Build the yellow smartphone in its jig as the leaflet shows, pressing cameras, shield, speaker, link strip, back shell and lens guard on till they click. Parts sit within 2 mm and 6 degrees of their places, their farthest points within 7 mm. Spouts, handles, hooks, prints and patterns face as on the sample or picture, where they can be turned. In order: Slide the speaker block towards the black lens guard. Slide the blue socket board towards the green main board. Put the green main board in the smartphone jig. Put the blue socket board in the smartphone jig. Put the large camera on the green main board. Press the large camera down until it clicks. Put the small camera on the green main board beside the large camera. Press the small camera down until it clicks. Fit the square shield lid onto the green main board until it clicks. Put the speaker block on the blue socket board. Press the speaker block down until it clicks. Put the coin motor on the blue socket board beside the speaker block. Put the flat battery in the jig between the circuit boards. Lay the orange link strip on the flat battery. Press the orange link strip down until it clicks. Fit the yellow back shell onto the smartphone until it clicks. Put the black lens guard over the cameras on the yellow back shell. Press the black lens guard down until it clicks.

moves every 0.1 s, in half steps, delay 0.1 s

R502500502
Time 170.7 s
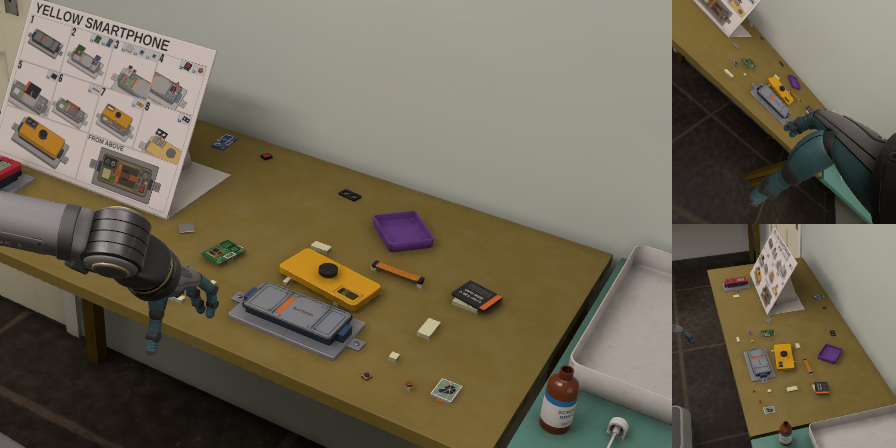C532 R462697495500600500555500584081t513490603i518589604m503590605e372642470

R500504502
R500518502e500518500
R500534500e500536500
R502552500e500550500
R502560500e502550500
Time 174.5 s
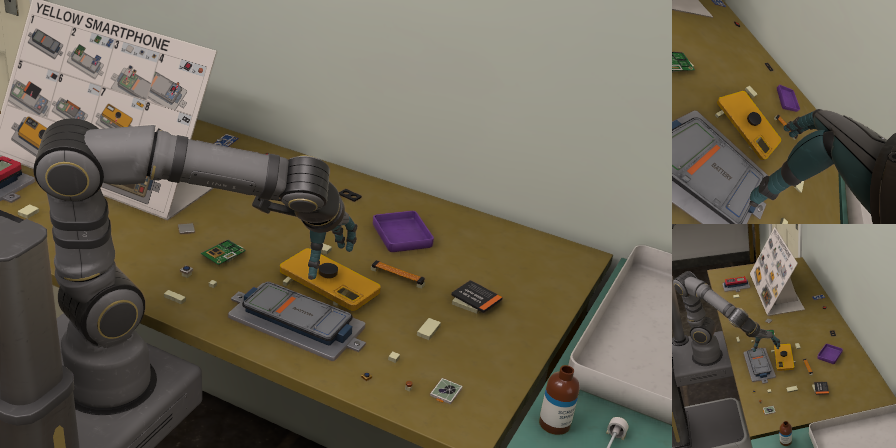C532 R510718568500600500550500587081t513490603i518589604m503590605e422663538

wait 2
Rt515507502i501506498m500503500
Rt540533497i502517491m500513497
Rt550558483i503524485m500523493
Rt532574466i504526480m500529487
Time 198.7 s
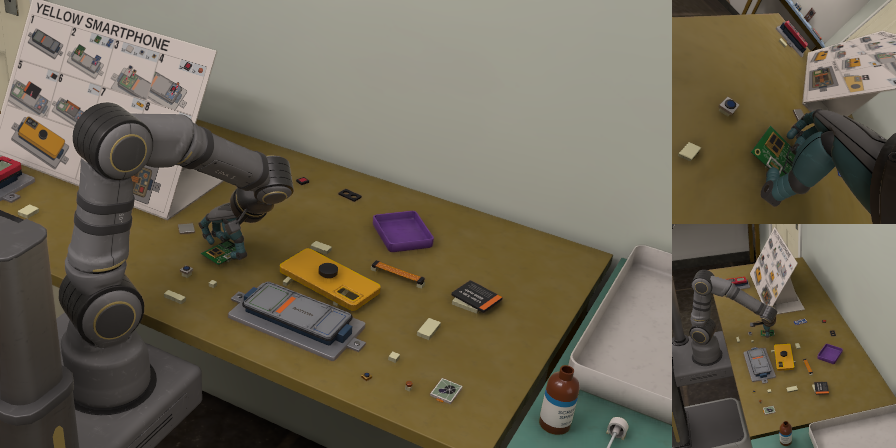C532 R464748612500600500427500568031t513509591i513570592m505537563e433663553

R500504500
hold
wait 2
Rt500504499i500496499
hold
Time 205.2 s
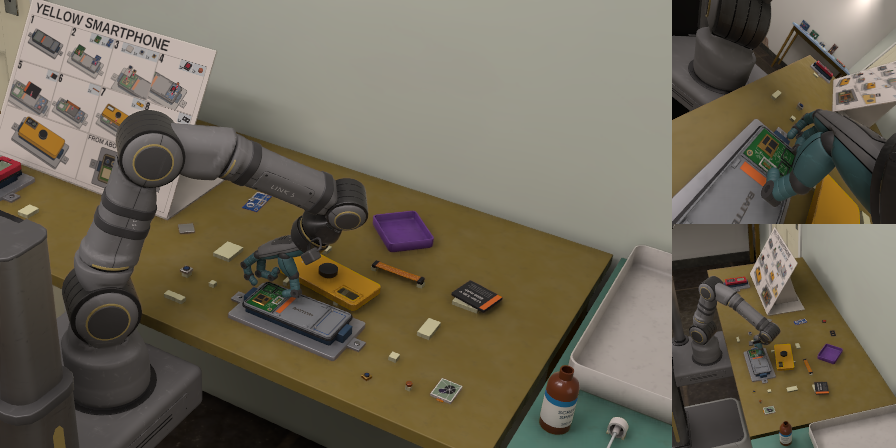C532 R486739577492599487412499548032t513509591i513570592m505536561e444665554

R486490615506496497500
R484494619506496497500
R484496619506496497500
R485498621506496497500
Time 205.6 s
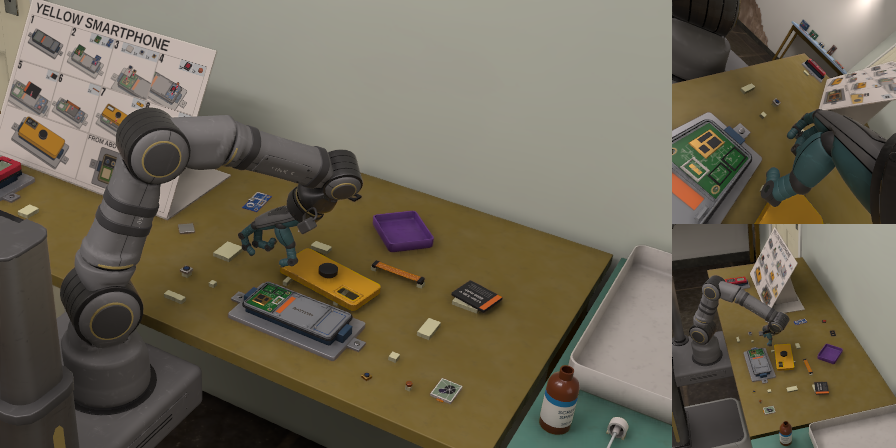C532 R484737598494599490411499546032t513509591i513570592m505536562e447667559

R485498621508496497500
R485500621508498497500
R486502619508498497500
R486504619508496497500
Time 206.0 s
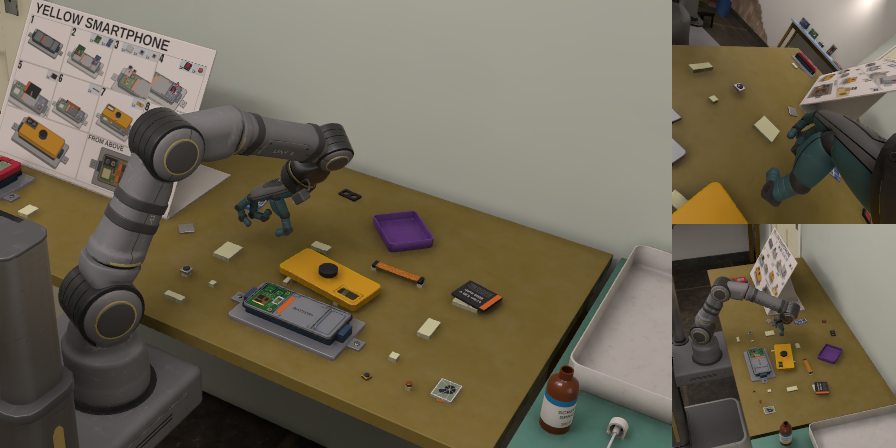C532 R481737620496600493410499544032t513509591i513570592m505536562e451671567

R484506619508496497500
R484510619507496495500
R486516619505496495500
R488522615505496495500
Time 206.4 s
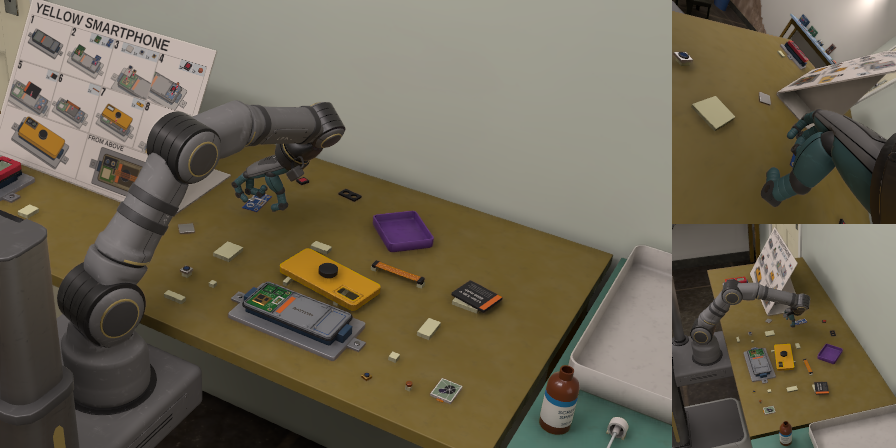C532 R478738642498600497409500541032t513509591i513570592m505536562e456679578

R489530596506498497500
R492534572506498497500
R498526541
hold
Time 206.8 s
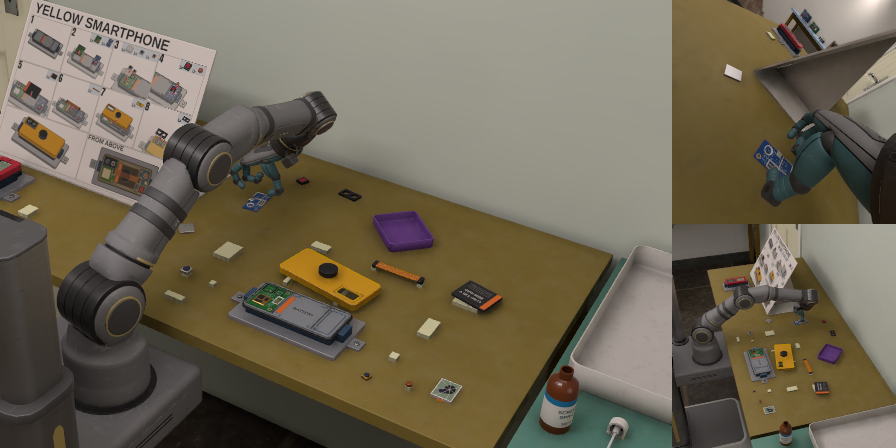C532 R476744659500600499408500539032t513509591i513570592m505536562e458688588

hold
hold
hold
hold
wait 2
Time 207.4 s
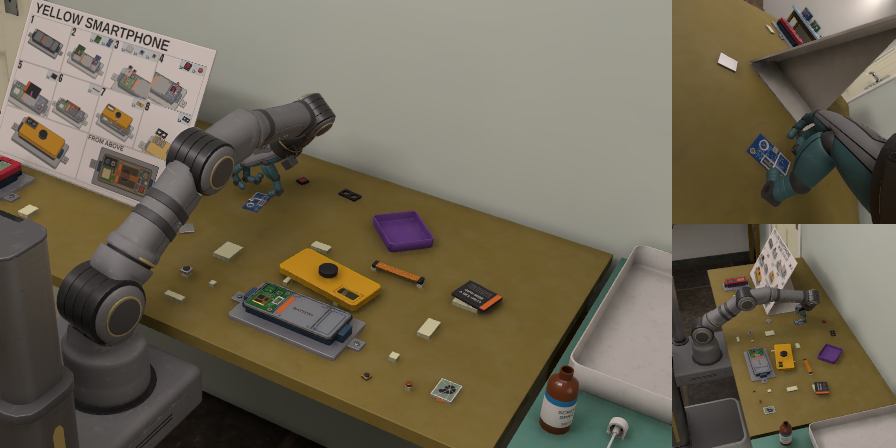C532 R476745660500600500408500539032t513509591i513570592m505536562e458688588

hold
R500512500t500504500i500498500
R500524500500502500500t500503500i500497500m500500499
R502528498t500502500i500498500m500501500
R502522498t500501500i500498500m500501500
R502514500t500504499i500496499m500500499
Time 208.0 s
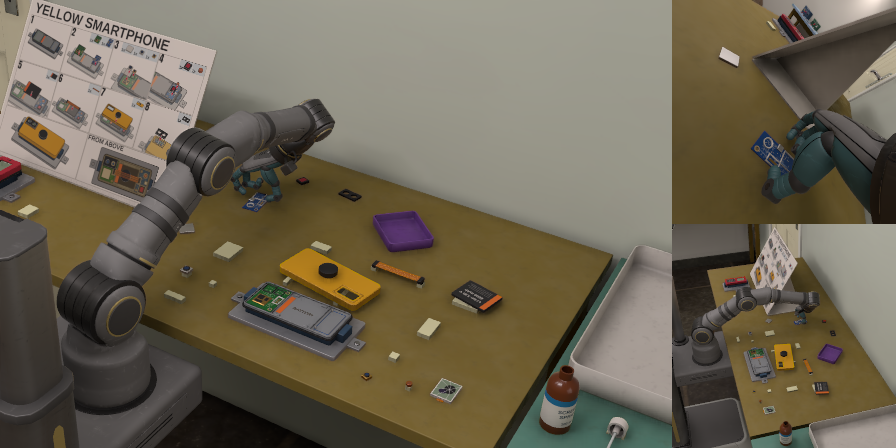C532 R476749660500600500408500540028t513512591i513567592m505537562e459689588

R500510500t500501500i500499500m500499500
Rt500503499i500497499m500499499
Rt500499500i500501500m500500501
Ri500501501
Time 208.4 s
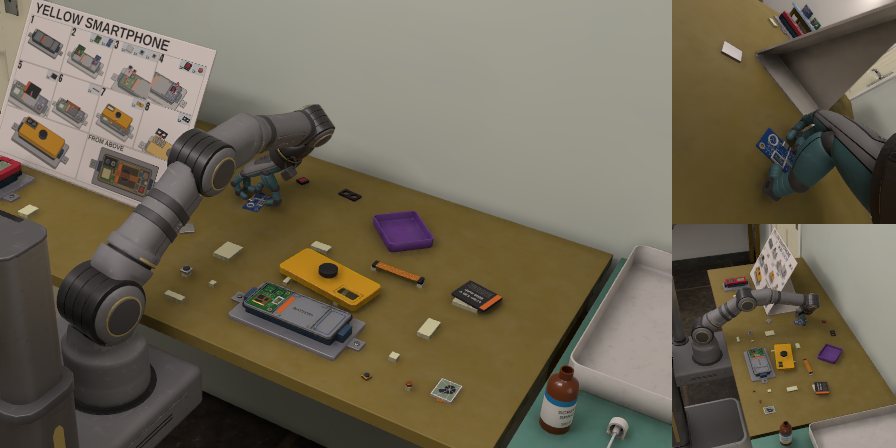C532 R476750660500600500408500540024t513514590i513565591m505536562e459689588

Rt501498500
hold
Rt501502500i500498501
Rt500504501i500496501
Rt500504500i500495500
Ri501495500
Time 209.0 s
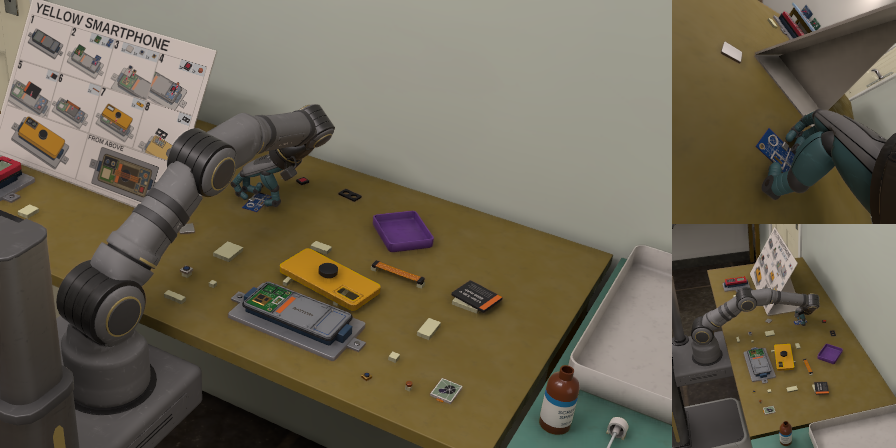C532 R476750660500600500408500540021t514516591i514562591m505537562e459689588

Rt500502500i500495501
Rt500502500i500496501
Rt500501500i500496501
Ri500499499
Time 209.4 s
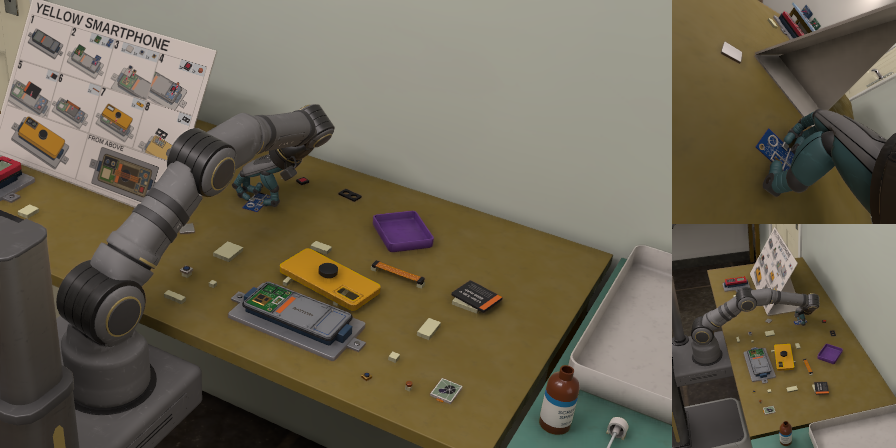C532 R476750660500600500408500540018t514517591i514558592m505537562e459689588

Rt500503499i500497499m500500497
hold
Rt501504499i501495499
Rm500500497
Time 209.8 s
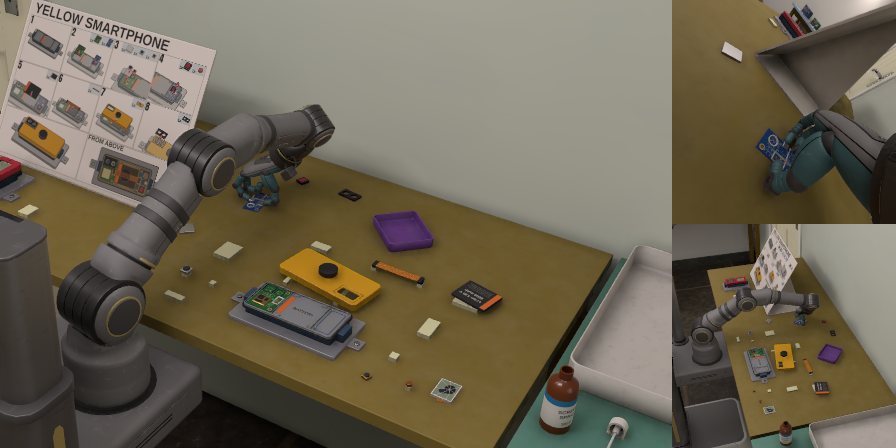C532 R476750660500600500408500540017t514518591i514558591m505537559e459689588

hold
Rm500500497
hold
Rm500500497
hold
R500500500
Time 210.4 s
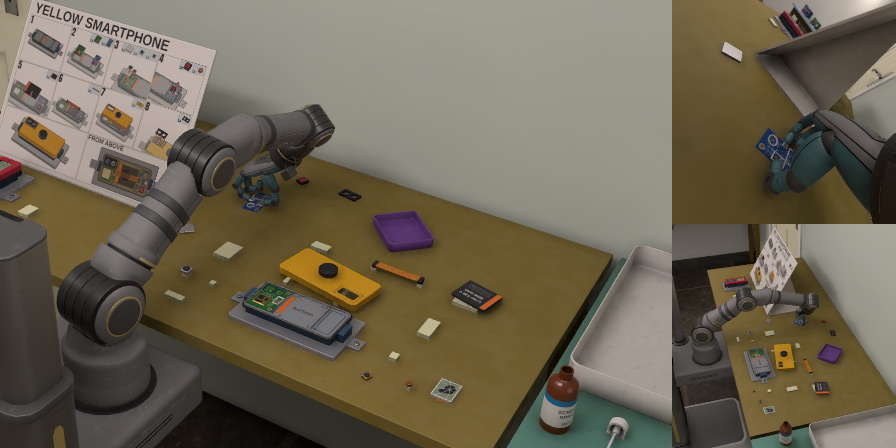C532 R476750660500600500408500540017t514518591i514558591m505537555e459689588

R500498500
R500496500
R500494500
R500488500
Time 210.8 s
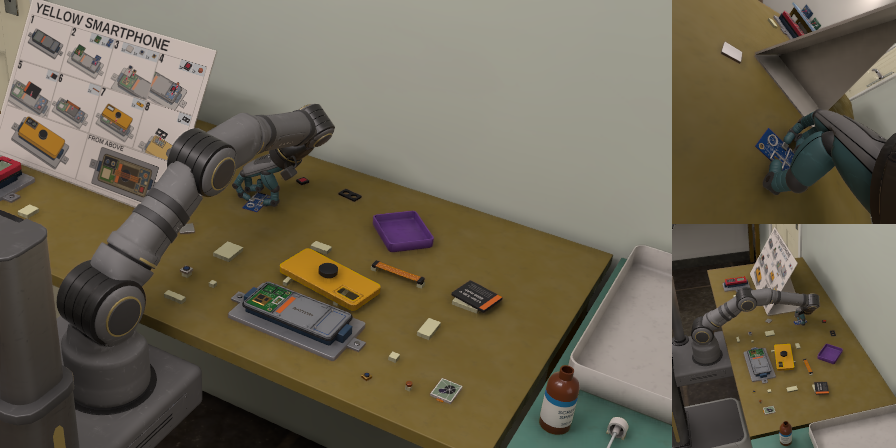C532 R476750660500600500408500540017t514518591i514558592m505537554e459689588

R502482500
R504472497500502500500
R507466491500508500500
R522462473502528500500
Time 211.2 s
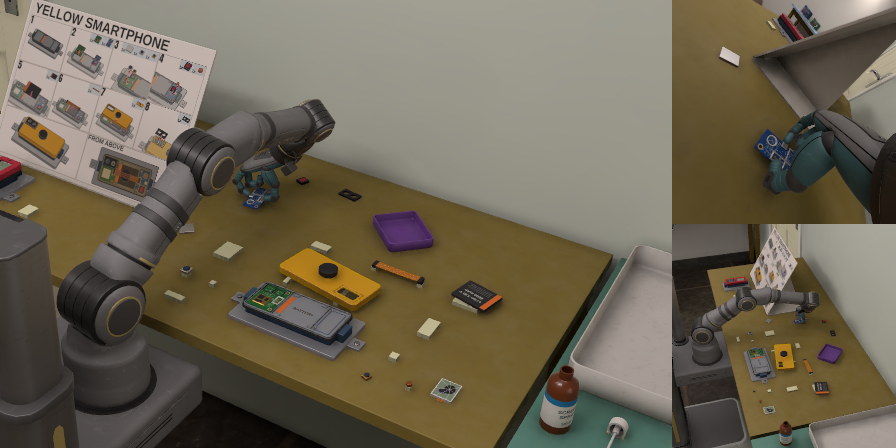C532 R476746659500600500409500541017t514518591i514558592m505537554e458688587

R538464452500552500500
R552470436500570502500
R555478428500578502500
R554484424500582500500
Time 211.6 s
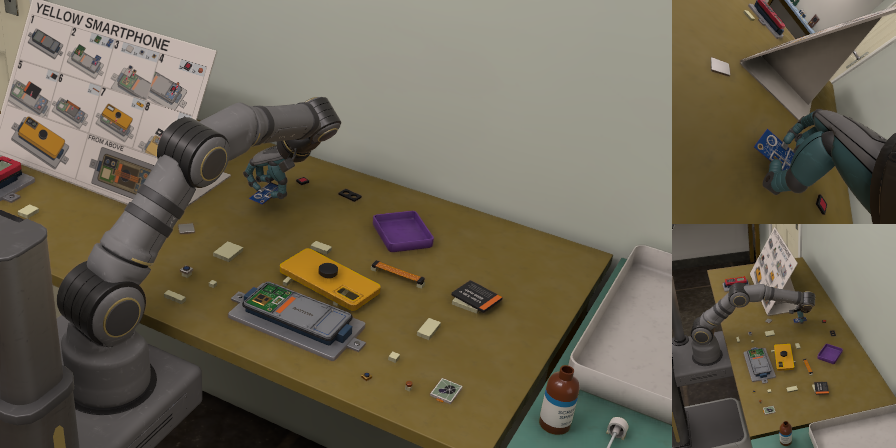C532 R483740651500600500427500568017t514518591i514558592m505537554e454676575

R552486422500582500500
R550488420500582500500
R548490421500582500500
R545492419500584500500
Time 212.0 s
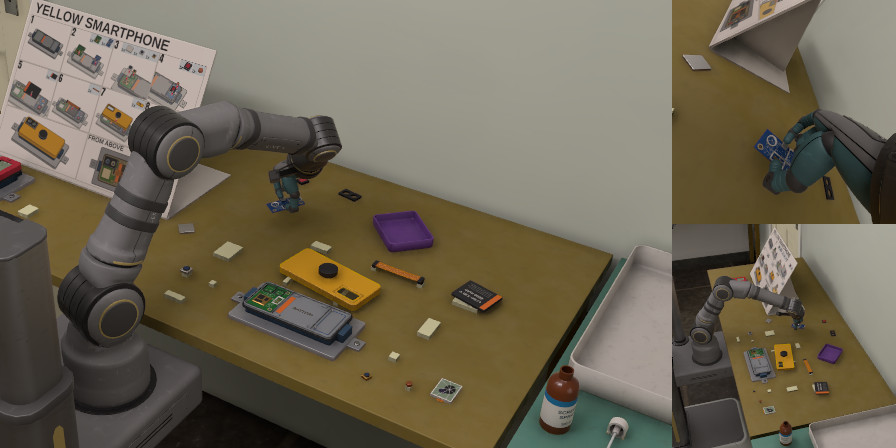C532 R492738637500600500471499596017t514518591i514558592m505537554e445667563

R541494418498582500500
R539494416498582500500
R537496416498582500500
R535496414500582500500
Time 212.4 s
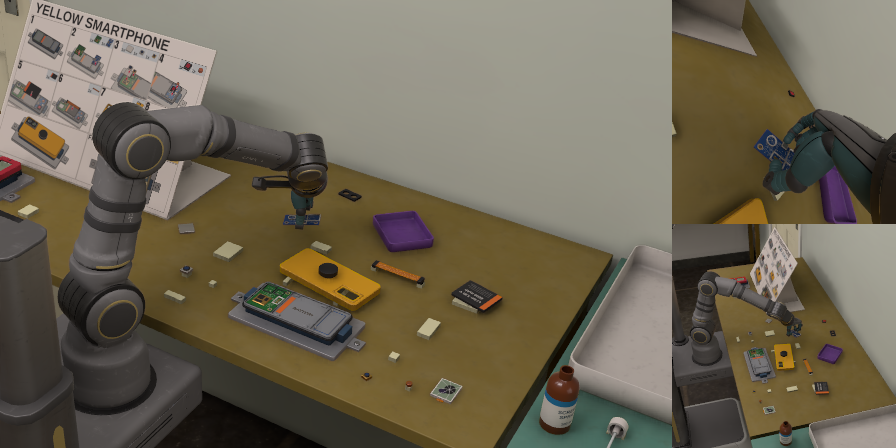C532 R500737621499600500523500597017t514518591i514558592m505537554e434663553

R533498415500582500500
R530498411500582498500
R528500411498582500500
R524500410498582500500
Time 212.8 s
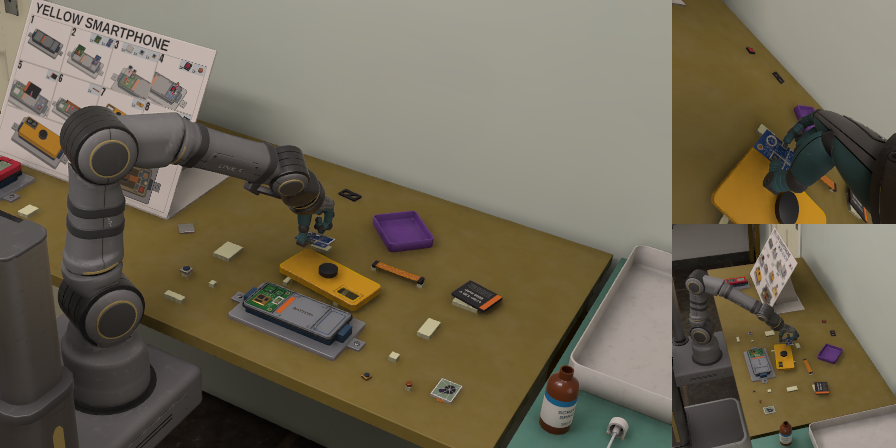C532 R506736605500600501569499572017t514518591i514558592m505537554e426662546

R522500410498582500500
R520500408498584500500
R519500406498584500500
R515500405498584500500t499504498m500501500
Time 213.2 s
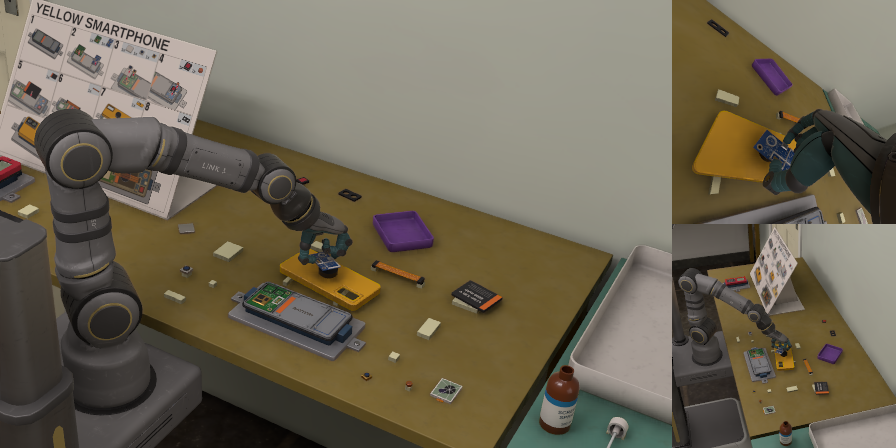C532 R509737588500600500596500528017t514518591i514558592m505537554e419663546

R513498403500584500500
R511500402500584500500
R509502402498582500500
R505516419498568500500
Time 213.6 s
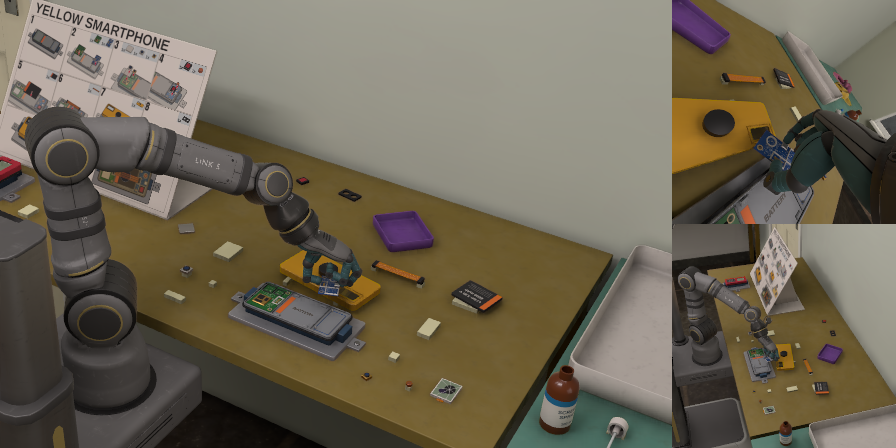C532 R512736570500600501597500476017t514518591i514558592m505538554e416663549

R504528439498550500500
R502526467500528500500
hold
R500502498500504500500
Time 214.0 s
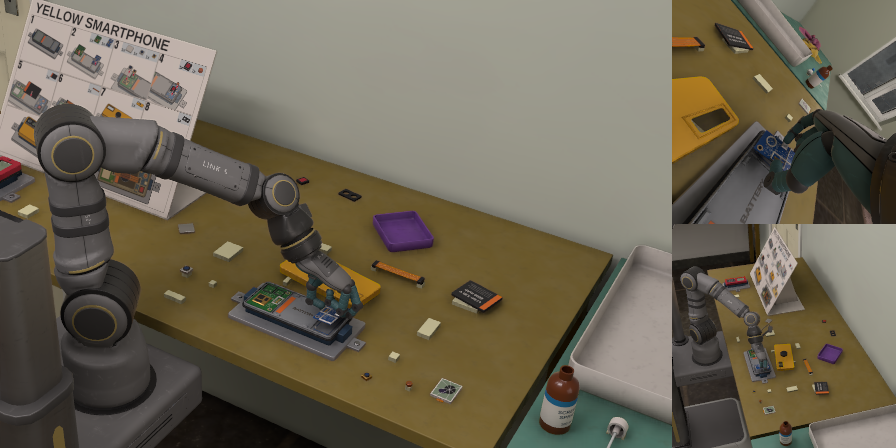C532 R512740560500600501586500449017t514518591i514558592m505538554e419663550

R500500500
hold
hold
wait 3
R500502500507500495500
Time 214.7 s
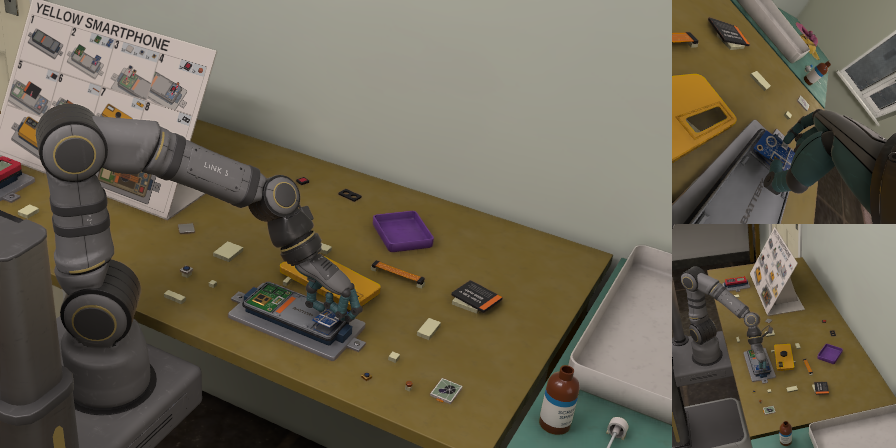C532 R512741560500600500586500448017t514518591i514558592m505538554e419663550

R500504498517498490500
R500506498524498485500
R500508498524498483500
R500508500
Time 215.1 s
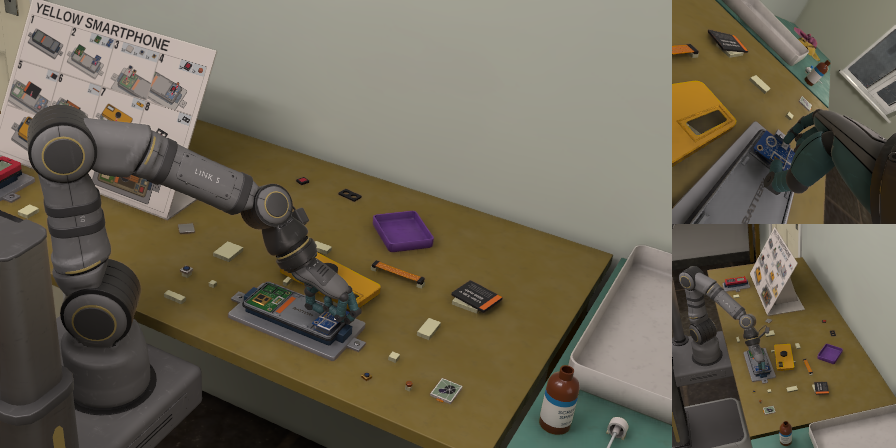C532 R512742560508599513586499449017t514518591i514558592m505538554e415663549

R500508500507500495500
R502506500
R502506500
R502506500
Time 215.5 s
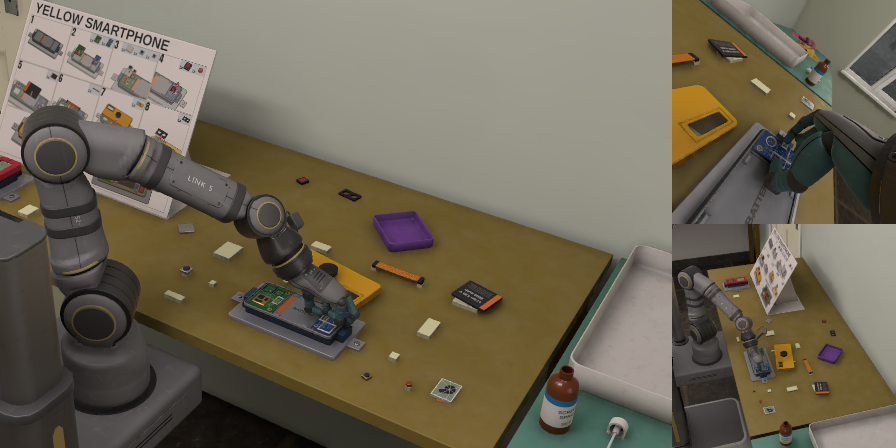C532 R512743560511598516586499449017t514518591i514558592m505538554e414663549

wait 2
R502502500t500502499i500496498
R502498500t500501500i500499500
Rt500499500i500501500
Rt500498500
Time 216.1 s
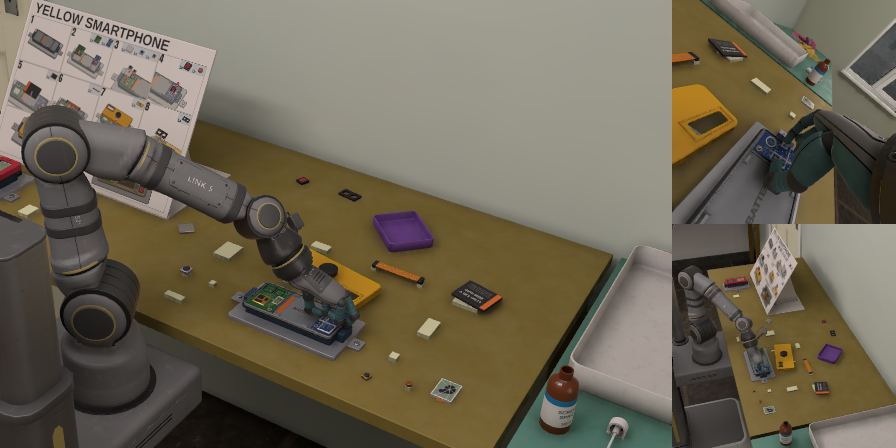C532 R512743560511598516586499449017t514518591i514559592m505538554e414663549

R500498502t500497500i500503500
Ri500504500m500499502
Rt500499500m500499504
Rt500501500m500499506
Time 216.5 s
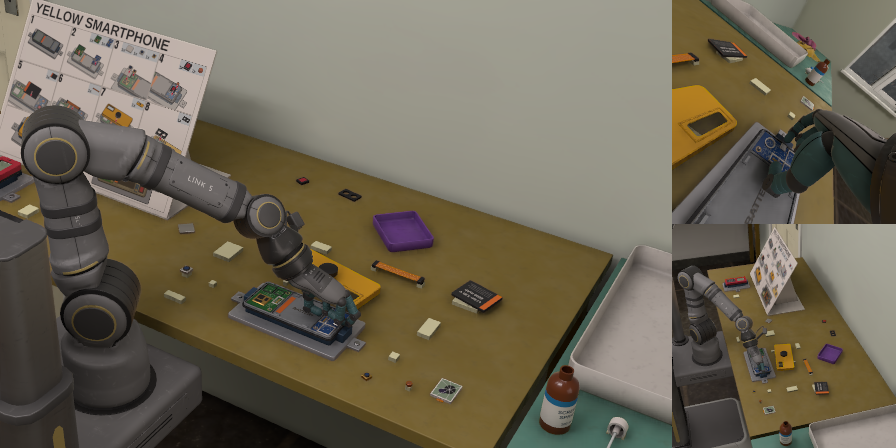C532 R512742560511598516586499449021t514516591i514562592m505537555e414663549

Ri499500500m500500505
Rm500500504
hold
hold
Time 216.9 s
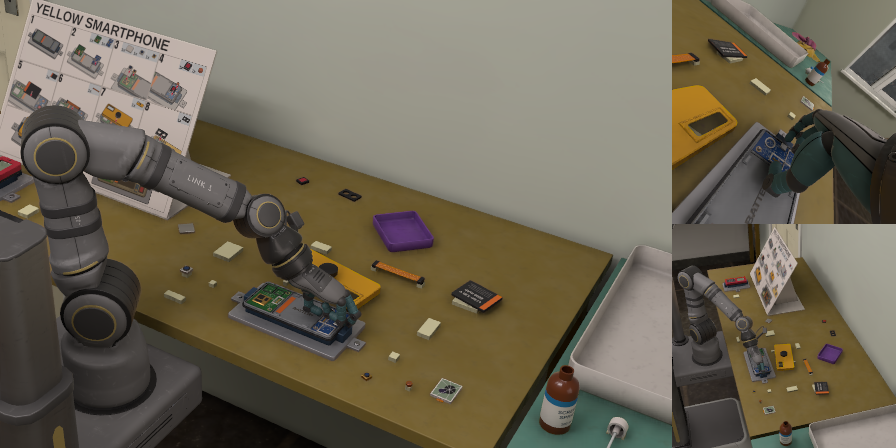C532 R512742560511598516586499449020t514517591i513562592m505536562e414663549

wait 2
Re503500492
R499494504
R492480513
R476470532496500503500
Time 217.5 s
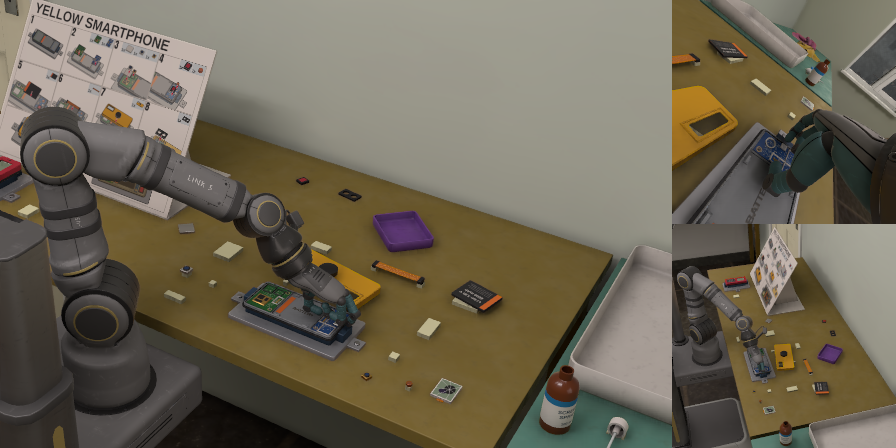C532 R511741561511598516586499449020t514517591i513562592m505536562e413663548

R454474559494500503500
R434486578493500505500
R421494584495500505500
R414496581493500507500
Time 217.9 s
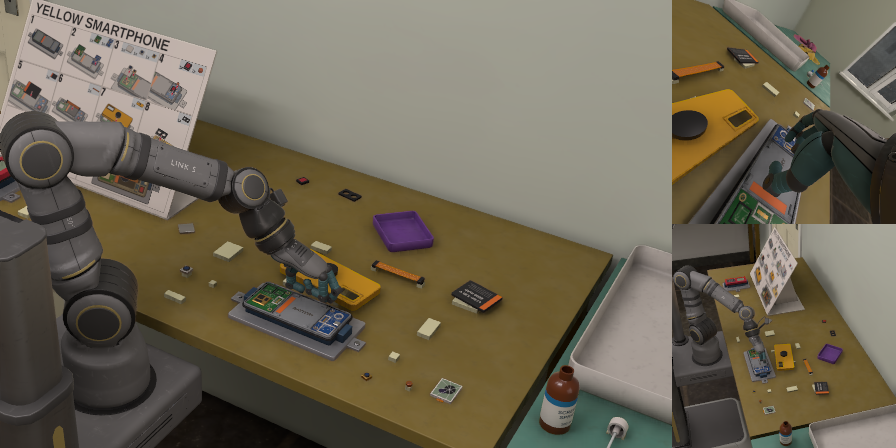C532 R501738573509599512586499449020t514517591i513562592m505536562e406665547

R409496575493500507500
R407498569493502507500
R402500562495502507500
R399502556493500509500e490506473
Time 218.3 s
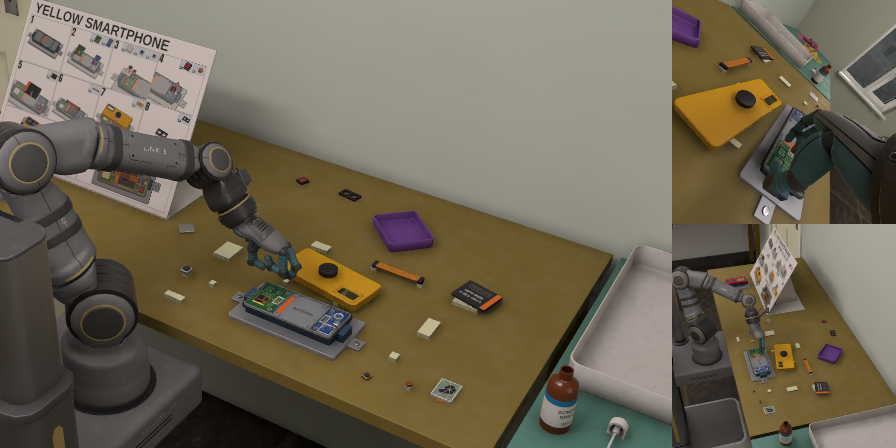C532 R483737585506600507586499448020t514517591i513562592m505536562e400667545

R394504551493500509500e502502467
R393506543493500509500e504500471
R390510537493502507500
R397514528493502507500
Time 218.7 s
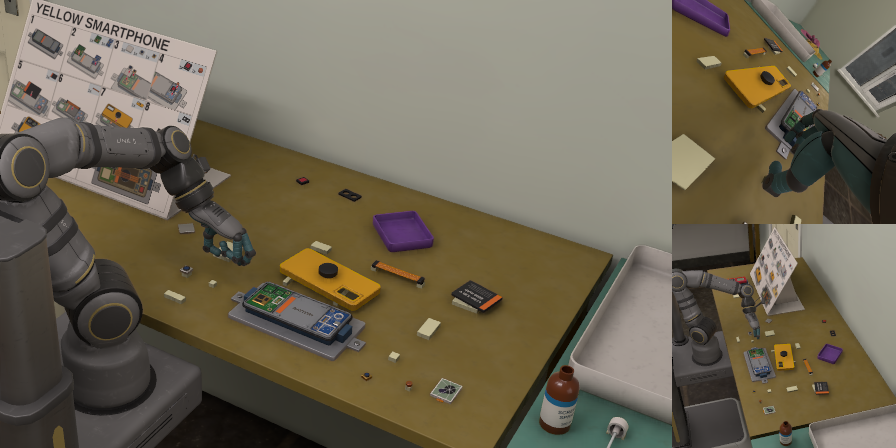C532 R463738593502600503586500448020t514517591i513562592m505536562e399668540

R414522522
R441520512497500506500
R469514506499500504500
hold
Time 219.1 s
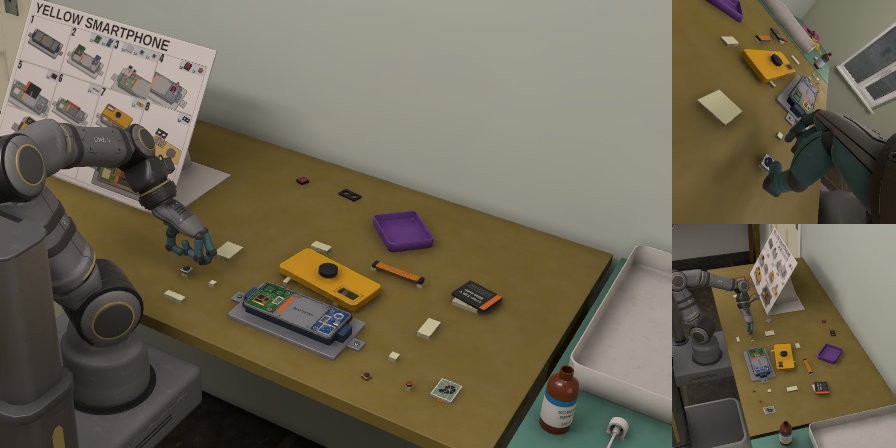C532 R451742596500600500585501448020t514517591i513562592m505536562e399668539

hold
hold
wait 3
R502514502t500503499i500498499
R502526502500502498500i501497499
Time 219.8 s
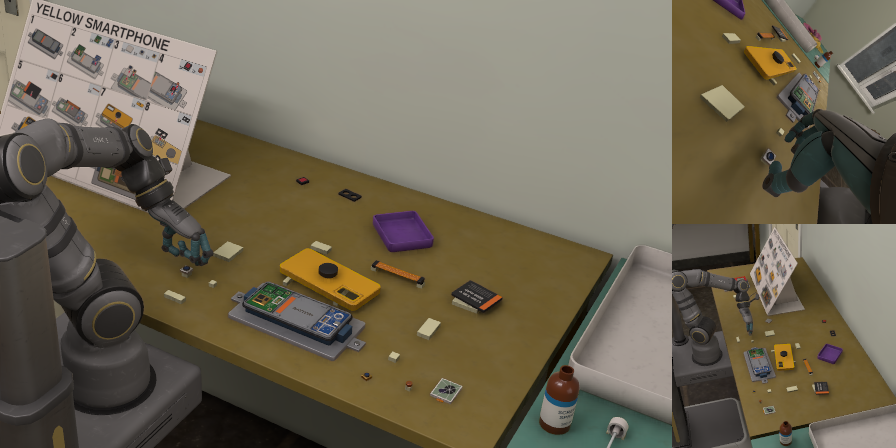C532 R450742596499600500585501448020t514517591i513562592m505536562e400668539

R502530502t500501500i500498500
R502522502i500499500
R502514500t500502499i500497499m500500499
Rt500500499i500499500m500500501
